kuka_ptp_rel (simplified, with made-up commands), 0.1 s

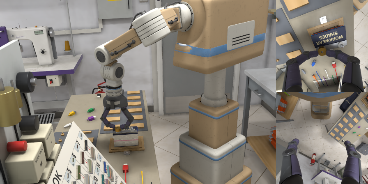R joints 149 -16 -129 51 63 106 -157, 283 30 527, 0 0 -100, 0 100 0, 126, tips 0 -74 146, 0 74 147. L joints 81 132 -110 121 -63 -9 116, 18 565 86, 0 0 -100, -76 -65 0, 18, tips 0 18 130, 0 -17 130. Torso joints 613. Base. Camera -804 1058 623, 75 -55 -38, -61 -79 -6

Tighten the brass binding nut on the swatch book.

R: PTP_REL {A1 0.04, A2 -0.05, A3 -0.28, A4 0.17, A5 0.43, A6 -0.29, A7 0.24}
L: PTP_REL {A1 -0.48, A2 -0.33, A3 -0.34, A4 -0.12, A5 0.80, A6 -0.03, A7 -11.24}
L: GRIP(2.8)
SET_torso({t1 1.1})
